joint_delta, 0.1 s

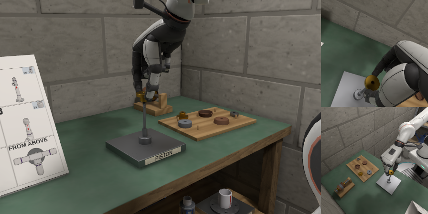R joints 0 -1 117 15 34 -31, 603 78 925, -2 14 -99, 99 14 0, 21, tips 22 38 176, 21 96 177, 9 64 89, -14 60 80, -31 59 73. Torso joints 385. Base. Camera -91 280 1095, 90 -32 -28, -34 -94 -1

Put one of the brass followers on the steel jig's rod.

R500502503506494497485t500510498i501490498m500500500r500500500l501500500
